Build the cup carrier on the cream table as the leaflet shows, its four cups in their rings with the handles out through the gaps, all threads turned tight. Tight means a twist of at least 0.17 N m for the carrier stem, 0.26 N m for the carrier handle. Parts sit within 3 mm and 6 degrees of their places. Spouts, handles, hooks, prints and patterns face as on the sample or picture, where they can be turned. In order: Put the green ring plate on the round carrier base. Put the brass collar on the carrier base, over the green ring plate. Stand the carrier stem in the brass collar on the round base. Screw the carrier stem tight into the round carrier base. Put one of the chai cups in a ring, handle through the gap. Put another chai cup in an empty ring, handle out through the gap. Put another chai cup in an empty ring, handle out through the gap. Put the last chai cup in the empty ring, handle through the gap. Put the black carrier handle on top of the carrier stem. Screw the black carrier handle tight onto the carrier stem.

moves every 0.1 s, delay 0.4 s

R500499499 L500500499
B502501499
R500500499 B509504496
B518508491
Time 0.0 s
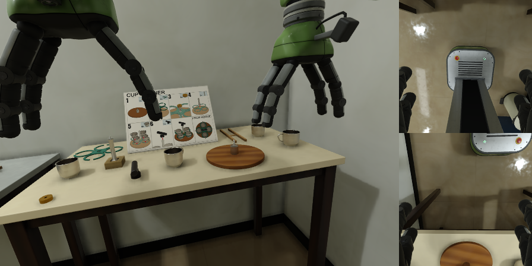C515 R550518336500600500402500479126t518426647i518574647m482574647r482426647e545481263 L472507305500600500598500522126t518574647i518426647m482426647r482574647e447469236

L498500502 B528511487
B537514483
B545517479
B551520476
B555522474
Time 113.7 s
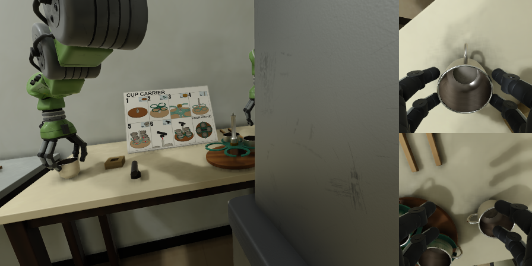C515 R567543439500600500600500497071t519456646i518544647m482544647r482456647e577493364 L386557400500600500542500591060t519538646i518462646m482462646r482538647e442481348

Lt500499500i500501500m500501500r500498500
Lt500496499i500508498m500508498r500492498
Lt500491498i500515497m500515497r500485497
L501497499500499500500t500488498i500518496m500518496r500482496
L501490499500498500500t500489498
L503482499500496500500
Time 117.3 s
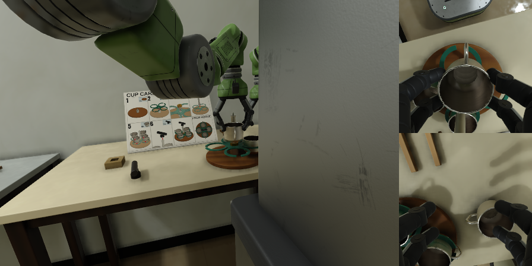C515 R567543439500600500600500497071t519456646i518544647m482544647r482456647e577492364 L531537398499600500400499507048t519532646i518468646m482468646r482532647e497494331

hold
hold
hold
hold
L498500499
hold
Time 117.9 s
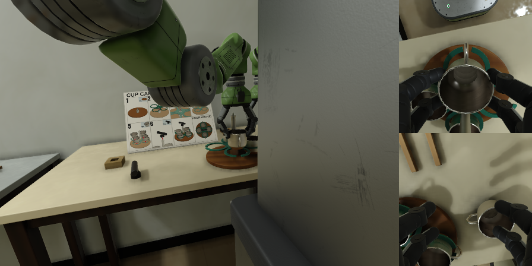C515 R567543439500600500600500497071t519456646i518544647m482544647r482456647e577492364 L533542398500600500400500504048t519532646i518468646m482468646r482532647e498498331

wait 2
L499503498501501500500
L499507497501502500500
L499512497500502500500
L500514498
L500515499
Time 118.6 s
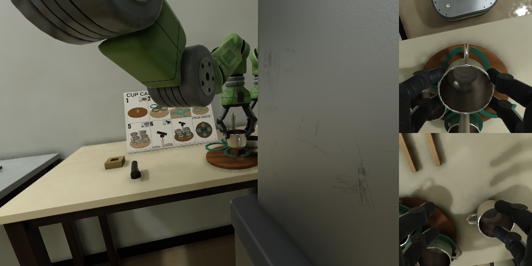C515 R567543439500600500600500497071t519456646i518544647m482544647r482456647e577492364 L533543398500600500400500504048t519532646i518468646m482468646r482532647e498498331

L500514499
L499512500
L499510499
L500506499
L500504499
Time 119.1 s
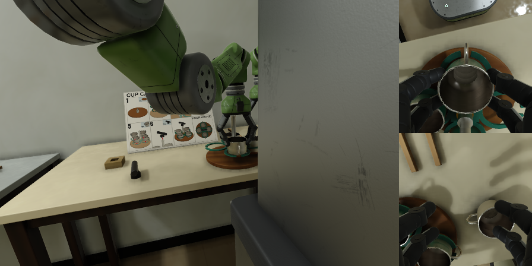C515 R567543439500600500600500497071t519456646i518544647m482544647r482456647e577492364 L533549397500600500400500506048t519532646i518468646m482468646r482532647e497501330

hold
hold
hold
Lt500494499i500508499m500508499r500491499
Lt500499500i500501500m500501500r500499500
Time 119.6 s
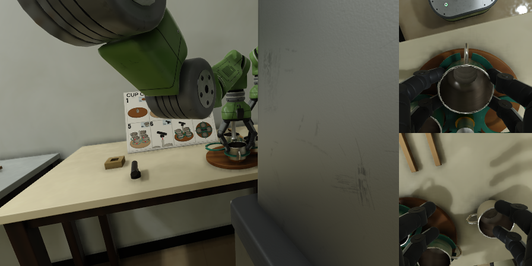C515 R567543439500600500600500497071t519456646i518544647m482544647r482456647e577492364 L533554397500600500400500506048t519532646i518468646m482468646r482532647e497503330

Lt500501500i500499500m500499500r500501500
Lt500502500i500499500m500499500r500501500
Lt500502500i500498500m500498500r500502500
Lt500503500i500498500m500498500r500503500
Lt500506500i500493500m500494500r500507500
Li500494500r500505500
Li500496500
hold
R501499499500506500500 L500496499t499500500
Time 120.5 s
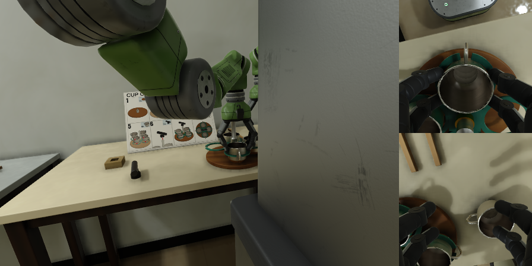C515 R567543439500600500600500497071t519456646i518544647m482544647r482456647e577492364 L533554397500600500400500506054t519535647i518465647m482465646r482535647e497503330

R503498498500516500500 L500490499
R505498497500526500500 L497483498t500494500i500506500m500506500r500494500
R507498497500534500500 L493477498t500489500i500511500m500511500r500489500
R508497497500540500500 L483478499t500488500i500512500m500512500r500488500
R508496496500543500500 L471484499t500497499i500505499m500505499r500495499
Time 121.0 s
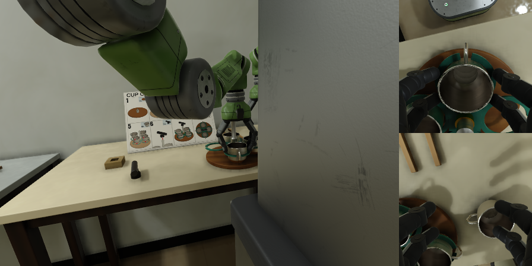C515 R567543439500600500600500491071t519456646i518544647m482544647r482456647e578493364 L533553397500600500400500506064t519540647i518460647m482460646r482540647e497502330

R508497496500544500500 L458491499t500499500i500501500m500501500r500498500
R509497496500545500500 L450496499t500498500i500502500m500502500r500497500
R509497496500545500500 L445499499t500492499i500509498m500509498r500490498
R509498497500545500500 L442501499t500500501i500501500m500500501r500499500
R509498497500545500500 L441502499t500496499i500507499m500506499r500493498
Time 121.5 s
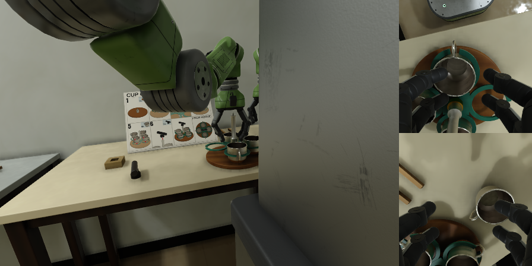C515 R571542438500600500573500431071t519456646i518544647m482544647r482456647e579495363 L524543397501600500400501506043t518530646i518471646m482471646r482529647e493499327

R509498497500545500500 L441503499t500502501i500497501m500498501r500503501
R509497497500545500500 L446502499i500498501
R509497496500546500500 L453502499m500497501r500504501
R510498496499546500500 L462501499e495495500
R510499496499545500500 L471501499
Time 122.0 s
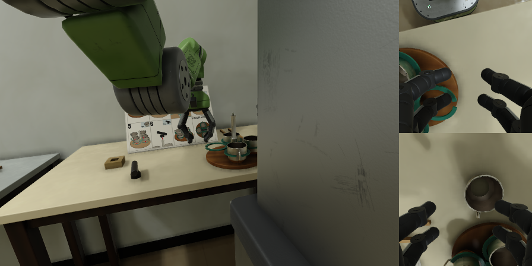C515 R576541437499600500508500400071t519456646i518544647m482544647r482456647e580498362 L498543397501600500400501506036t518526647i518475646m482474646r482524646e488499322

R509499497500545500500 L481501499
R509499497500545500500
R510499497500545500500e503501500
R510499496500545500500e503499499 L500499499
R509500496500545500500e502499499
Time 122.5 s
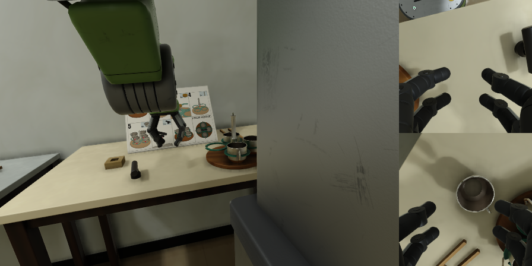C515 R581540436499600500427500431071t519456646i518544647m482544647r482456647e582501362 L474544396501600500400501506038t518527647i518473647m482473647r482527647e484498321

R509501496500545500500e502502500
R509502496500545500500e502502500
R508504497500544500500e502502499
R507504497500542500500
R505505497500537500500
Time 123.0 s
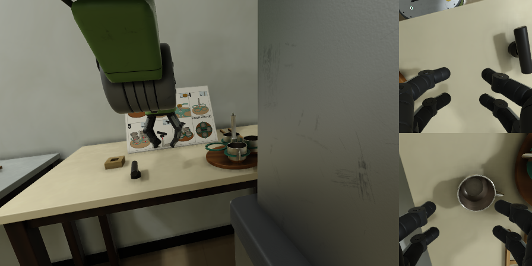C515 R586541435500600500400500498071t519456646i518544647m482544647r482456647e583502361 L473544396500600500400500506038t518527647i518473647m482473647r482527647e484497321

R503506498500529500500
R501508499500519500500
R500506499500510500500
R499503499500504500500
hold
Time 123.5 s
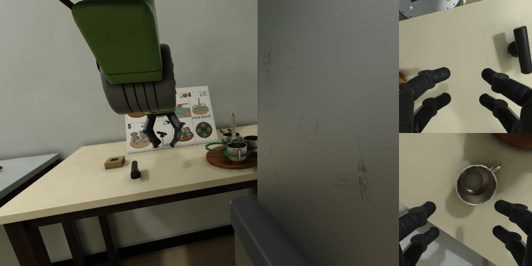C515 R590543433500600500426500567071t519456646i518544647m482544647r482456647e584504360 L473544396500600500400500506038t518527647i518473647m482473647r482527647e484497321

hold
hold
R492500496500508500500
R484502493500517500500
R482504492500522500500
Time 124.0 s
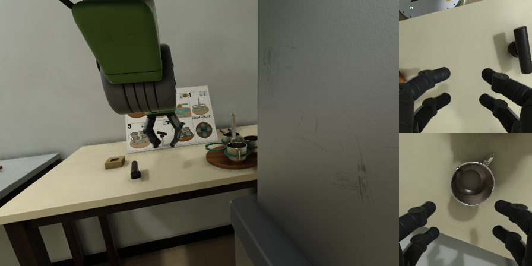C515 R590545433500600500440500580071t519456646i518544647m482544647r482456647e584506360 L473544396500600500400500506038t518527647i518473647m482473647r482527647e484497321

R483507493500522500500
R487510495500522500500
R490513496500520500500
R495514497500513500500
R498515498
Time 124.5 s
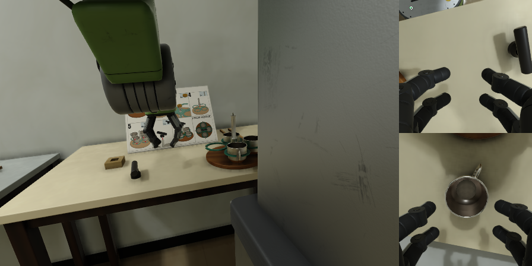C515 R583547431500600500464500593071t519456646i518544647m482544647r482456647e583508358 L473544396500600500400500506038t518527647i518473647m482473647r482527647e484497321

R500512499
R500510499
R500508499
R500505499
R500502499
